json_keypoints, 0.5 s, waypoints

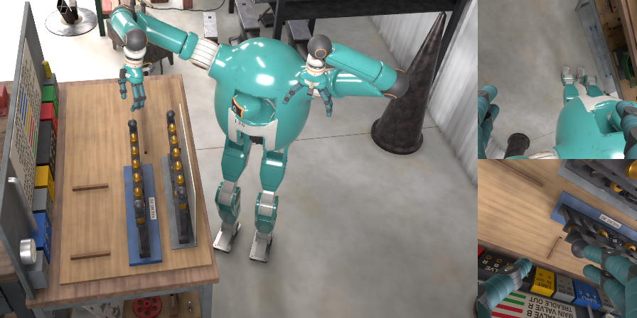R 377 -386 1203, 19 -10 -98, 55 83 2, 57, tips 0 -38 145, 12 36 147, -12 36 147. L 276 208 1276, 0 0 -100, 0 -100 0, 126, tips 0 75 145, 12 -74 147, -12 -74 147. Base. Camera 1637 293 2446, -66 -15 -73, -28 96 6
{"right": {"points": [355.0, -374.2, 1320.7, 355.9, -418.5, 1202.7, 398.5, -354.1, 1204.2], "thumb": [0.0, -37.9, 145.4], "index": [11.5, 36.5, 146.6], "middle": [-11.5, 36.5, 146.7]}, "left": {"points": [275.7, 207.7, 1395.7, 275.5, 134.5, 1275.8, 275.6, 280.6, 1275.6], "thumb": [0.0, 75.1, 145.4], "index": [11.5, -74.0, 146.6], "middle": [-11.5, -74.0, 146.6]}, "base": [0.0, 0.0, 0.000]}

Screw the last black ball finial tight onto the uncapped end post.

{"right": {"points": [314.3, -380.4, 1321.8, 331.3, -430.6, 1207.3, 374.3, -366.0, 1211.8], "thumb": [0.0, -37.7, 145.5], "index": [11.5, 36.7, 146.7], "middle": [-11.5, 36.4, 146.7]}, "left": {"points": [276.0, 207.8, 1395.4, 275.9, 134.6, 1275.5, 275.9, 280.7, 1275.4]}, "base": [0.1, 0.1, 0.000]}
